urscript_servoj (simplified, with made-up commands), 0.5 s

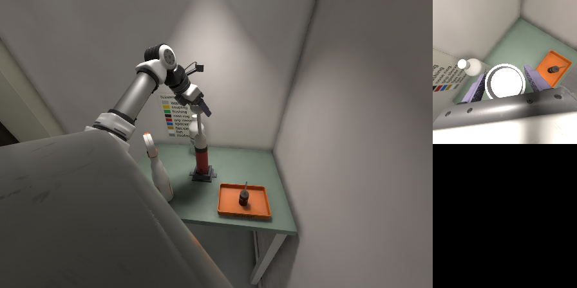R joints -105 104 62 74 68 88 22, 570 506 1260, 58 0 -82, -1 -100 -1, 81. Torso joints 670. Base. Head 46 35. Camera 231 63 1479, 57 59 -57, 72 -69 0
servoj([-1.8390, 1.8194, 1.0785, 1.2955, 1.1934, 1.5355, 0.3915])
rq_move(68)
set_torso([0.670])
set_base([0.000, 0.000, 0.0000])
set_head([0.8045, 0.6105])

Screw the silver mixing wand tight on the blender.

servoj([-1.8389, 1.9502, 1.1683, 1.5555, 1.6777, 1.5738, -0.8629])
